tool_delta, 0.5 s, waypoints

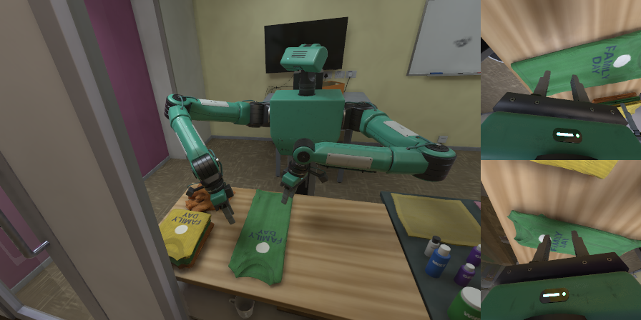R -74 557 611, 32 94 -10, -12 14 98, 43. L 143 551 690, -21 97 7, -65 -8 -76, 43. Base. Camera 1458, -3 48 88, 100 7 0

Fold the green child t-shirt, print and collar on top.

R460556552498507548500 L547558543497495451500 B500500500
